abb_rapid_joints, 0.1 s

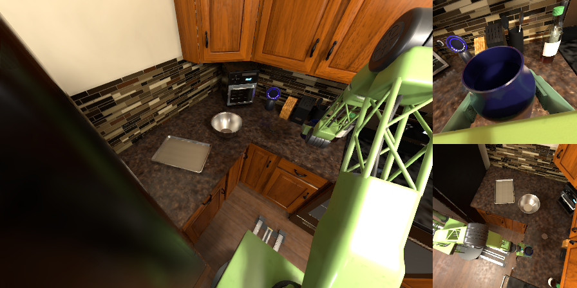R joints -13 46 121 3 -52 -1, 941 186 235, 89 16 -42, 18 -98 0, 81. Torso joints 860. Base. Camera 2 243 865, 53 41 -74, 61 -79 0
MoveAbsJ [-12.5,45.9,120.5,2.7,-51.7,-0.9], vmax, fine, tool0;
g_MoveTo 81.3;
Set_torso [859.7];
Set_base [0.0,0.0,0.0];

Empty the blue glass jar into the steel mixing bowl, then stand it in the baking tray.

MoveAbsJ [-12.5,45.7,120.6,2.7,-51.7,-0.9], vmax, fine, tool0;
g_MoveTo 71.7;
